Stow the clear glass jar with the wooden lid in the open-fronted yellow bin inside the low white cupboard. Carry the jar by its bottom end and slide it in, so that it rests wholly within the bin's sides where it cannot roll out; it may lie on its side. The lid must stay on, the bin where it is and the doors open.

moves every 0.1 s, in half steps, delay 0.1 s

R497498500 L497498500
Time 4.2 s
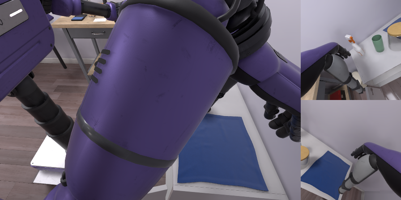C549 R555584310500600500600500491168t526482716i537682718m507683719r478684713l451681680e448574238 L544604464500600500400500509168t526519716i537318718m507317719r478316713l451319680e440592546

L497498500
Ri501500500m501500500r500482502l500496502
Ri503500500m502500500r501428488l503461511
Ri504500500m503500500r503398448l510407492
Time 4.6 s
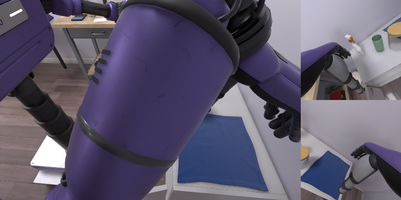C549 R555584310500600500600500491168t526482716i538682718m508683719r478670714l451676682e448574238 L544604464500600500400500509168t526519716i537318718m507317719r478316713l451319680e440592546

Rm503500500r504417408l513397443
Rr503465423l508438421
Rr501495462l502486441
Rl500501479
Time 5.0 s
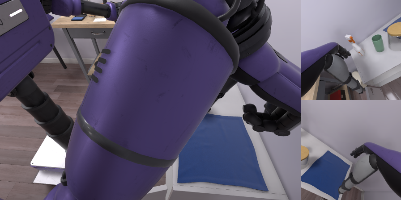C549 R555583310500600500600500491168t526481716i541682718m511683719r482570621l463565619e448574238 L544604464500600500400500509168t526519716i537318718m507317719r478316713l451319680e440592546

Rt500501500i501498501m500499500r501501497l501502491
R492500506498496497500t500509502i500488501m500491500
R488502514494490492500t500514502i500486501m500488500
R482506523492486489500t500513501i500489500m500488500
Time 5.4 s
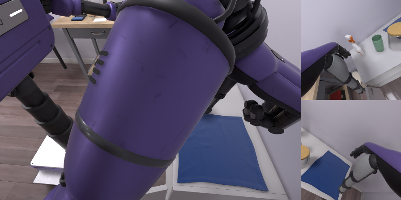C549 R555584310502600498600498494162t526486717i541673720m511677719r483571616l463568605e448574238 L544604464500600500400499509168t526519716i537318718m507317719r478316713l451319680e440592546

R479510528490482487500t500508500i500497499m500489500
R478512534488478484500i500496500m500495500
R475512536487476482500i500497500m500495500
R471512539487474482500t500499498i500499500m500499500
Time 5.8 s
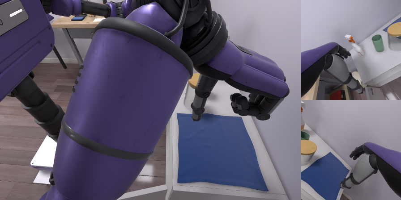C549 R551586317515598490599486509141t526498719i541665719m511665719r483571616l463568604e445578235 L544604464499600500400499509168t526519716i537318718m507317719r478316713l451319680e440592546

R471514539485474484500t500503501i500495500m500494500r500500498l500500498
R475514536486474485500t500503500i500499500m500499500r499500500l501500500
R475516536488474484500t500506501i500498501m500497500r500500499l500500499
R472516536488474484500t500512501i500496501m500495500r500500495l501501496
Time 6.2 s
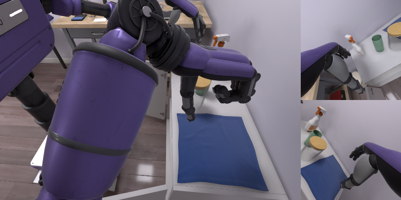C549 R547589325532593483591474531135t527501718i541662720m511662719r483571615l463568604e442583231 L544604464499600500400499509168t526519716i537318718m507317719r478316713l451319680e440592546

R472516536488472484500t500499500i500499500m500501500r500500501l500500501
R473514535488472484500t500501500i500499500m501500500r500500499l501500499
R473516535488474484500t500494499i500504499m500505500r500500503l500500503e479518478
R473516535487474482500
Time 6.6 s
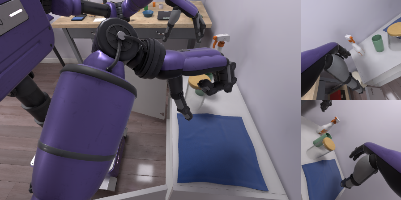C549 R542592333549585480578467552130t526504719i541660720m511660719r483571614l463569602e437587226 L544604464499600500400499509168t526519716i537318718m507317719r478316713l451319680e440592546

R473518535487474482500m500502500l500500502
R475518533488474484500
R475518533488472484500
R474518532487472482500
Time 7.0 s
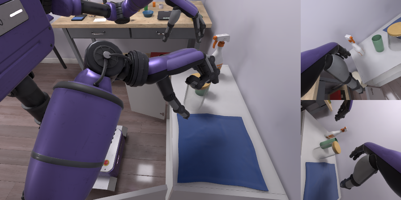C549 R538595341565574482561464571135t526501718i541663719m511663719r483571615l462569604e432590222 L544604464499600500400499509168t526519716i537318718m507317719r478316713l451319680e440592546

R475518531487474482500
R477516532488474484500
R477518532488472484500
R475518531487472482500
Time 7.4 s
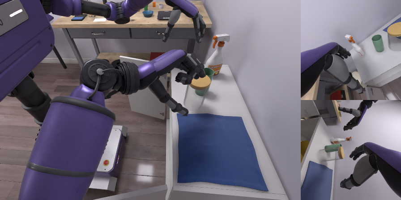C549 R534598348578562488540466585135t526501718i541663719m511663719r483571615l462569604e427593217 L544604464500600500400500509168t526519716i537318718m507317719r478316713l451319680e440592546

R477520529487472482500
R477518529487472482500e483492478
R480518530487472482500e487488480
R479518528488474484500e490486483
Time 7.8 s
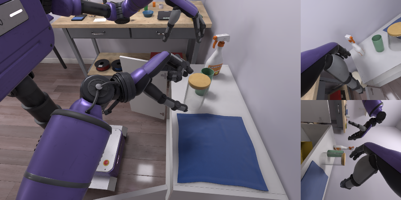C549 R529602356588548499516473595135t527501718i541663719m511663719r483571615l462569604e423593212 L544604464500600500400500509168t526519716i537318718m507317719r478316713l451319680e440592546

R479518528488474484500
R481518529487472482500
R483524528485472484500
R490540527486474485500
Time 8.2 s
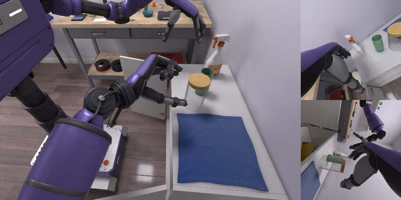C549 R525605364593535513493483598135t527501718i541663719m511663719r483571615l462569604e420591209 L544604464500600500400500509168t526519716i537318718m507317719r478316713l451319680e440592546

R499562526486474485500
R512578519489478488500
R520582510494484492500
R521580505496490495500
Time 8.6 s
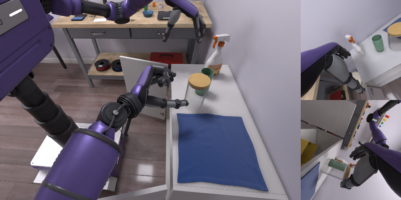C549 R526619370593526526475495597135t527501718i541663719m511663719r483571615l462569604e420591208 L544604464500600500400500509168t526519716i537318718m507317719r478316713l451319680e440592546

R518572504496492498500
R515560504496494498500
R514552502496496498500
R511544502496498498500
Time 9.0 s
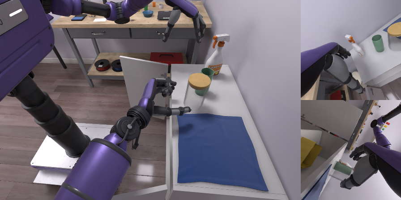C549 R530634372592523531469498595135t527501718i541663719m511663719r483571615l463569604e418598211 L544604464500600500400500509168t526519716i537318718m507317719r478316713l451319680e440592546

R508534501497498500500
R504520502
R500508500498500501500
hold
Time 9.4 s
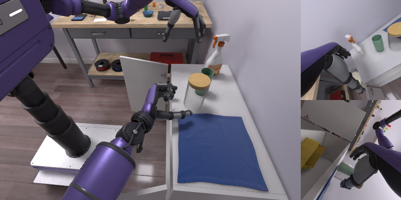C549 R532640372592522532467500594135t527501718i541663719m511663719r483571615l463569604e418601213 L544604464500600500400500509168t526519716i537318718m507317719r478316713l451319680e440592546

hold
hold
hold
hold
R497496500
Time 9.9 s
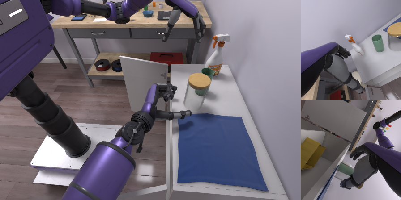C549 R532641372592523532467500594135t527501718i541663719m511663719r483571615l463569604e418600213 L544604464500600500400500509168t526519716i537318718m507317719r478316713l451319680e440592546

hold
hold
R501500502t500499500i500499500m500499500
R518506507t499500500
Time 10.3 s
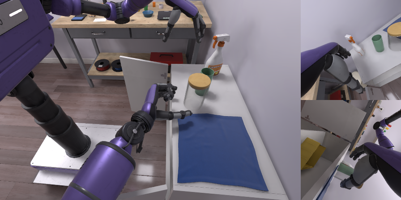C549 R532640372592523532467500594135t527501718i541663719m511663719r483571615l463569604e419600213 L544604464500600500400500509168t526519716i537318718m507317719r478316713l451319680e440592546

R537512513t500507501i500496501m500496500r500500497l501500497
R546514515t500503500i500494500m500495500r499500500l501500500
R548512517t500505499m500495500r500500501
R544506515t500506499i501497500m500495500r500500502
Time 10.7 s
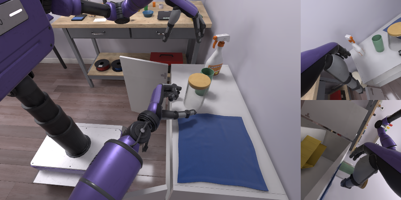C549 R539643374592522532467500594127t526505719i541659720m511659719r483570614l463569603e423600217 L544604464500600500400500509168t526519716i537318718m507317719r478316713l451319680e440592546

R537500513t500502500i501495500m500495500
R528498511i500499500m500499500
R520498510t500506500i499497500m500497500r500500498l500500498
R510498503t500502500i500499500m500498500r499500500l500499500
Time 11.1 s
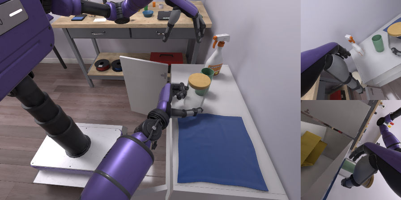C549 R548644377592522532467500594119t526508718i542653719m511654719r483570616l463569604e428599223 L544604464500600500400500509168t526519716i537318718m507317719r478316713l451319680e440592546

Rt500502500i500498500l500500501
Rt500505500i500496500m500496500r500500499l501500499
Rt500502500i500497500r501500500l501500500
Rt500503500i500495500m500495500
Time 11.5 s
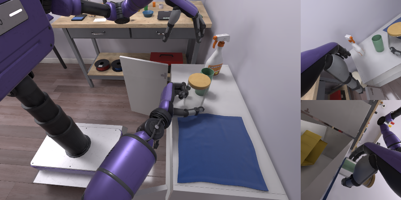C549 R550644378592523532467500594113t526512718i541651719m511651719r482570615l463568604e429598224 L544604464500600500400500509168t526519716i537318718m507317719r478316713l451319680e440592546

Rt500503500i500495500m500495500r500500501l500500501
Ri500495500m500495500
Rt500503500i500495500m500495500
Rt500503500i500495500m500495500
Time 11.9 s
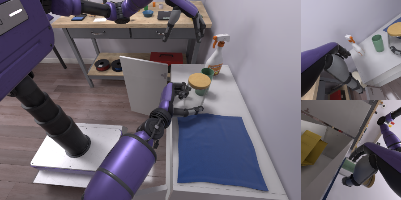C549 R550644378592523532467500594102t526517718i541645719m511645719r483570615l463568604e429598224 L544604464500600500400500509168t526519716i537318718m507317719r478316713l451319680e440592546

R498498501t500504500i501500500m500500499
Rt500504500i500501500m500502500
Rt500500499i500499500m500499500
Rt500509499i499493499m500493499r500501497l501501498
Rt501520498i499489499m500488498r500500495l501501495
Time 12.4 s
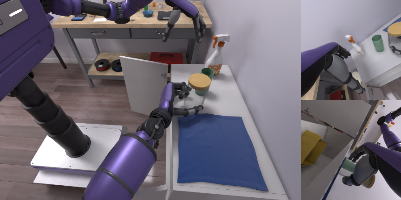C549 R550644378592523532467500594096t527520717i541642719m511642719r483570615l463568604e429598224 L544604464500600500400500509168t526519716i537318718m507317719r478316713l451319680e440592546

Rt501527498i499487499m500487498r500500495
Rr500500495l501501496
Rt501528497i499485499m500485498r500501495l501501496
Rr500501495l501501496
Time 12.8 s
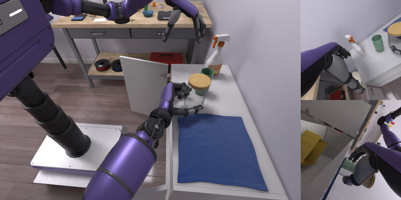C549 R550644378592523532467500594092t527522718i541640719m511640719r483571609l463570598e429598224 L544604464500600500400500509168t526519716i537318718m507317719r478316713l451319680e440592546

Rr499501495l500501496
Rr499501495l500501496
R497496500 L498500504499500498500t500496501i500504501m500504500r500504500l500503502
R493486500r500501496l500501496 L499508523497502492500t500489501i500512501m500512500r500512500l500509505
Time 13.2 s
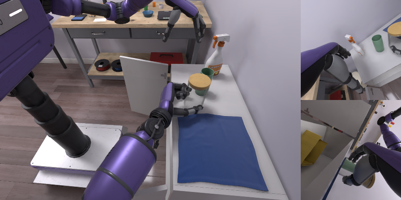C549 R550644378592523532467500594091t527522718i542639719m511640719r483571602l462571593e429599224 L544604464500600500400500509168t526518716i537318718m507317719r478316713l451319680e440592546

R488470501 L501516544495504486500t500488501i500514501m500512500r500512500
R480454503501502502500r500502497l500501497 L500522564491504482500t500487500i500511500m500512500r500512500l500508504
R470446503502504503500 L500526574489504478500t499488500i500510500m500512500r500512500l501509504
R456456501503506508500m499486497r499503499 L502530573489504478500t500494501i500502500m500502500r500507500l501506503
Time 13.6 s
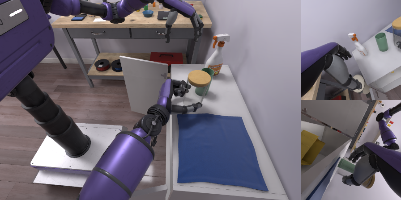C549 R547637378592523531468499595091t527522718i542639719m512640720r483573599l462573589e429596222 L546608474511599496401511512142t527502718i537335720m507333719r478332713l451330686e429594555

R447466502504508512500 L502530570490504480500t500498500i500500499m500502500r500502500l500501500
R444472505505508514500 L503528568491504482500t500495500i500501500m500502500r500502500l500502501
R444476505507510512500 L499524563491502482500t500485501i500507501m500506500r500502500e428488544
R445478506507510512500 L495524556492500483500t500501500i500502500m500501500e435478540
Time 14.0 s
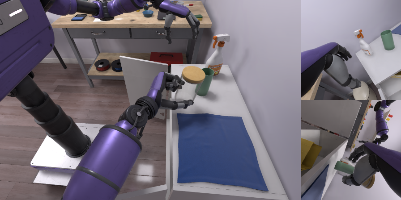C549 R536631378591532526475493597091t527522718i542639719m511640719r482575598l461573589e428593218 L548615487525596488405527516131t526495718i537338719m507338719r478338713l452337689e406595570

R448480507506510511500 L491522552492500483500t500505499i500500499m500501500e441488529
R450480507506510511500 L490522550492502483500i500499499
R454484509506508511500 L488522544495502486500
R464484512506508511500 L485520536496500488500
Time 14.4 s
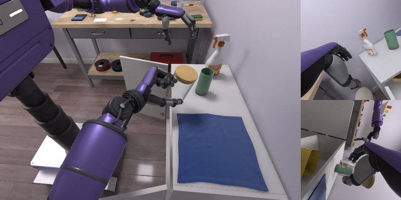C549 R524628378589540520484487598091t528522718i542639719m511640719r482575598l461573589e425597217 L548619497538591482410541517130t526496717i537340719m507339719r478339713l452337688e387587581

R467488512504508509500 L481518532494500489500
R468486514504508509500 L479520533496500491500
R468484514504508509500 L478518531496500491500
R475488513504508509500 L476516525497502492500
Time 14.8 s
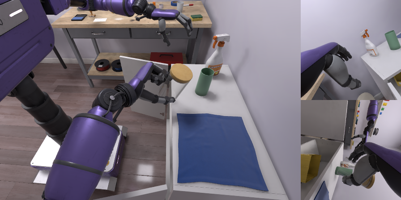C549 R517626381587547516491482598091t528522718i542639719m511640719r482575598l461573589e425600219 L545622503548585477416552517131t526497717i537340719m507339719r478339713l452337688e374582586

R478490517503508508500 L473516520498502494500
R480488517503508508500 L472516516498500494500e489510498
R479488518504508509500e518502524 L473516510495502494500
R479488518504506509500e517500522 L474514509495504494500
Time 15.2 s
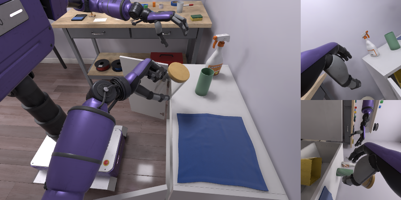C549 R513625384583554513499479598091t528522718i542639719m511639720r482575598l461573589e427603224 L540625507555579473422560516131t526497717i537340719m507339719r478339713l452337688e363585586

R479488518503508510500 L469512508497504492500
R478488521503510510500 L458514504494504489500
R476486525504510512500 L453514500493504488500
R476486525504510512500t499528497r500501499 L453516500493504488500
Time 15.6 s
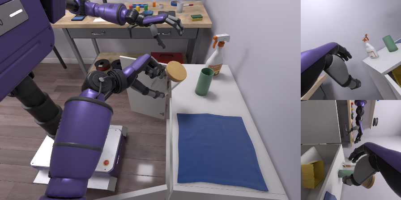C549 R508623388579561509508476597091t528522718i542639719m511639720r482575598l461573589e430604230 L533627509562572469429569516131t526497717i537340719m507339719r478339713l452337688e352590585

R473484530505512514500 L442516496492506486500
R467482537507516520500 L423516487491508482500
R462478543508518521500 L408514481489508478500
R460478547508520524500 L403512470488510477500
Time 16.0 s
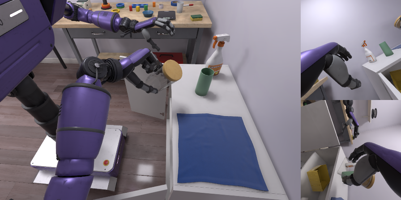C549 R502621394569572505521472594091t527522718i542639719m511639720r483575598l461573589e435608241 L519629508572559462442580515131t526497717i537340719m507339719r478339713l452337688e335598580

R459478545509520526500 L405506459486510478500
R460478547509520526500e524506582 L407500452487510480500
R460478547508520524500e522504583 L409494448488510481500
R460476547508520524500e519506586 L411490444490512483500
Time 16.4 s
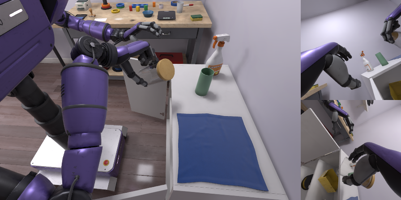C549 R493618404553585502541472587091t527521718i542639719m511639720r483575598l461573589e440611260 L498628499580540455460591510131t526497717i537340719m507340719r478339713l452337688e315606570

R459478545508520524500e513508585 L414492442491512484500
R461480544508520524500e508508581 L416486438491510484500
R459480545508520524500e504506579 L420482435489510486500
R461480544508520524500e505500574 L420482435489512486500
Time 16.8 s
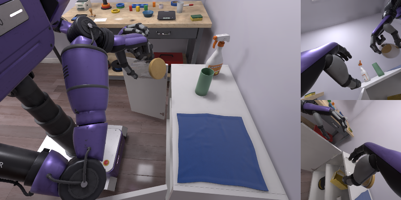C549 R483615414534594503560476576091t527521718i541639719m511639720r483575598l461573589e443613280 L479625486583526450474596506131t526497717i537340719m507340719r478339713l452337688e301610561

R462480546508520524500e518474554 L422482436491512484500
R462482543508520524500e531450535 L422482436492510483500
R464480539508518524500e532444523 L426480438492510486500
R466482535507516522500e524454519 L431482441493512488500
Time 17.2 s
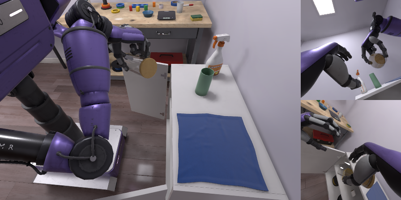C549 R474613424514599506576485564091t526522718i541639719m511639720r483575598l461573589e447608294 L461619472583512446487599501131t526497717i537340719m507340719r478339713l452337688e291612553

R471482534507514520500e519462516 L441484447493512488500
R473486530508512517500e518464507 L445488453493510488500
R475488526506510515500e517466500 L452488459494510489500
R480488520505510514500e516464495 L458488464496510491500
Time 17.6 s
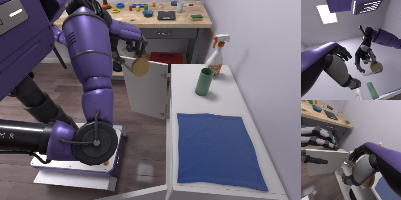C549 R467610431499599511584495554091t526522718i541639719m511640720r483575598l461573589e452598300 L448615461582501443497600497131t526497717i537340719m507340719r478339713l452337688e285613547

R482488516504508512500e514468492 L467490469498508494500
R485490514503506508500e510476490 L473492473498508494500
R490492510504504505500e506486491 L478494481
R494494505e503498490 L491498492
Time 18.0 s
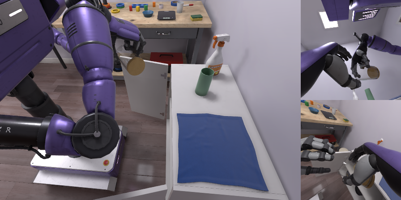C549 R463609435492599515588500548091t526522718i541639719m511640720r483575598l461573589e455591301 L441613454580495441502600495131t526497717i537340719m507340719r478339713l452337688e283613545

Re500502490
hold
hold
hold
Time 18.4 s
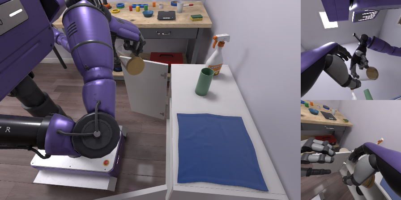C549 R462609436491598515588500548091t526522718i541639719m511640720r483575598l461573589e455590301 L440613454579496439502600495131t526497717i537340719m507340719r478339713l452337688e284613546

R497496500497500500500
R497496500 L496498501
Rt502529497i499486499
hold
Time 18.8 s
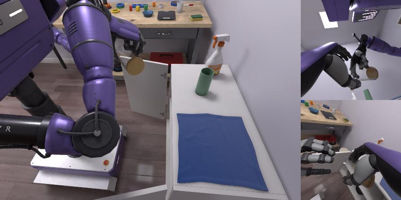C549 R462609436491598515588501548091t526522718i541639719m511640720r483575598l461573589e455590301 L440613454579496439502600495131t526497717i537340719m507340719r478339713l452337688e284613546

hold
L514498482503498500500t500499500i500501500m500501500r500501500l500501500
L532496466504498502500t500497500i500503500m500503500r500503500l500502501
L541494462505498504500t500494501m500501500
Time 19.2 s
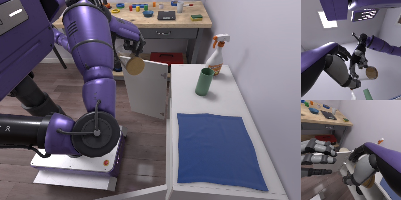C549 R462609436491599515588501548091t526522718i541639720m511640720r483575598l461573589e455589301 L443613451580497440502600496130t526496717i537341719m507340719r478339713l452338689e284614545

L541496465t500495500i500505500m500503500r500503500l500504502
L536496468503500500500t500496501m500501500r500504500
L533498473t500490500i500506501m500503500r500505500l500504501
Rt503528496 L525498479t500498500i500502500m500505500
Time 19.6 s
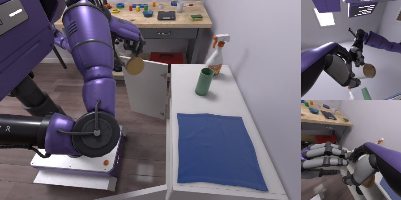C549 R462609436491599515588501548091t526522718i541639720m511640720r483575598l461573589e455589301 L452612443580499440500600498119t527490718i537346719m507343719r478344713l452344691e292624542

L518498484i500502500m500501500
L508498491i500499500m500503500
Lt500501500
hold
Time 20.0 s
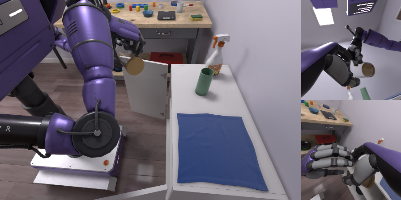C549 R462609436491599515588501548091t527522718i541639720m511640720r483575598l461573589e455589301 L456612440580499440500600498115t526488718i537348719m507346719r478347713l453349692e296629540

Lt500496500i500504500m500504500r500504500l498498499
Lt500495500m500505500r500505500
Li500505500m500505500r500505500l499497498
Lt500496500i500505500m500505500r500505500l499495498
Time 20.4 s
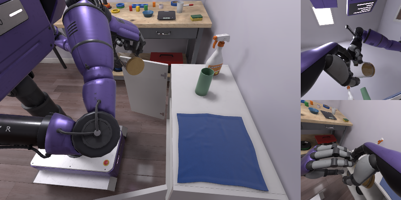C549 R463609436491599515588501548091t527522718i541639720m511640720r483575598l461573589e455589301 L456612440580499440500600499107t526485718i536351719m507351719r478351713l453353694e296628541

Lt500496500i500505500m500505500r500505500l499494497
Lt500496500i500505500m500505500r500505500
Lt500496500i500505500m500505500r500505500l498489497
Lt500496500i500505500m500505500r500505500
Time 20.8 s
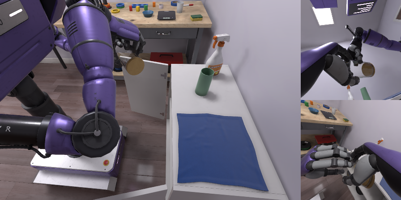C549 R462609436491598515588501548091t527522718i541639720m511640720r483575598l461573589e455589301 L456612440580499440500600499097t527480718i536358719m507358719r478357713l454353694e296628541

Lt500501500i500505500m500505500r500505500
Li500505500m499500500r500505500
Lt500490499m500502499
Lt501478498i500507499m500504499l500498499
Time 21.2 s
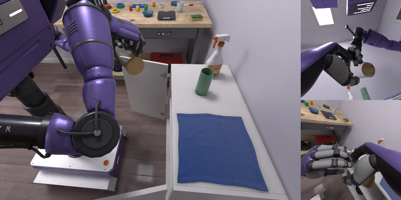C549 R462609436491599515588501548091t527522718i541639720m511640720r483575598l461573589e455590301 L456612440580499440500600499094t527481718i536362720m507360720r479363713l452345692e296628541

Lt501470497i500512499m500507499
Lt501473497i500513498
Lt501472497i500516498m500511498r500503500l499496499
hold
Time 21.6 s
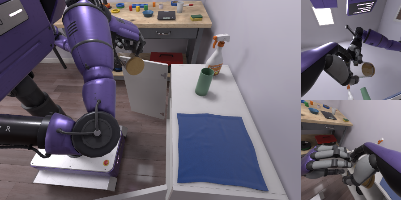C549 R462609436491598515588501548091t527522718i541639720m511640720r483575598l461573589e455589301 L456613440580499440500600499090t526476718i537361719m507360719r479364713l453349692e296628541

hold
R497500500500500500500t501514499i500493499m500493498
Rt500499500i500499500m500499500l500500501
Rt500499500i500502500m500502500l500500501
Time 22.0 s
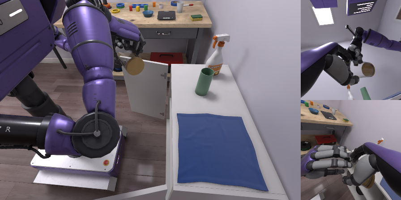C549 R462609436491598515588501548092t527521718i542640720m511640720r483575598l461573589e455590301 L456613440580499440500600499090t526477718i537362719m507360719r479367713l452344691e296628541

Rt500498500i500503500m500503500l501500500
Rt500497500i500504500m500504500l501500500
Rt500493500i500508500m500508500r500499503l501499503
Ri500508500r500500506l500499506
Rt500497500i500505500r500498507l501498505
